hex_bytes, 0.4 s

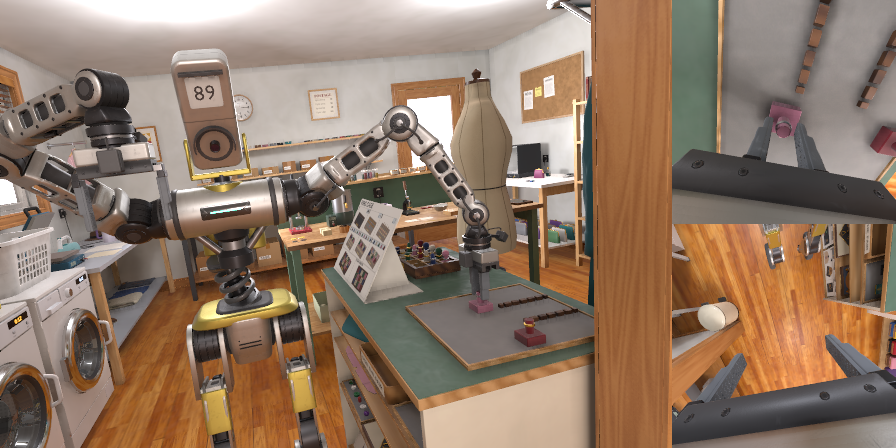R -360 61 656, 0 100 0, 97 0 23, 110. L 326 392 966, 0 100 0, 20 0 -98, 30. Base. Camera 447, -2 17 98, 99 12 0

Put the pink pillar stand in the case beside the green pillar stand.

8008008008008008000008007FC835800800800B90800800800
